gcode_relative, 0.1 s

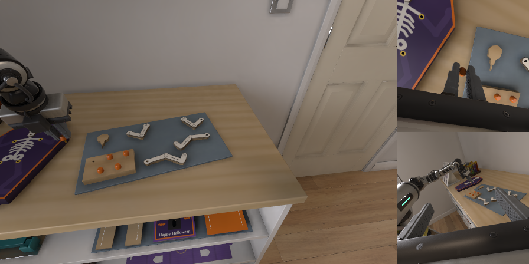R 385 -233 313, 3 100 -7, 99 -4 -11, 110. L 422 447 87, 30 16 -94, 48 -88 0, 13. Camera 124 18 403, 76 17 -63, 21 -98 0

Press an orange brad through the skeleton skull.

T2 G91 G1 X5.6 Y21.8 Z-0.2 A0.0 B-0.4 C1.9 S0.4
